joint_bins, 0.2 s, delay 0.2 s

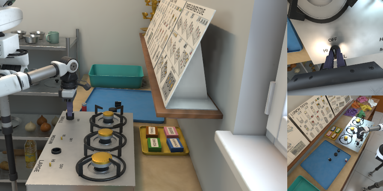R joints 94 94 -75 140 -76 97 -133, 515 -119 101, 0 0 -100, 1 -100 0, 11. Torso joints 580. Base. Camera 767 -1458 667, 5 94 -33, 100 -4 5

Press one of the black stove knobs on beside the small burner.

128 127 126 128 126 127 128 1 128 128 128 128
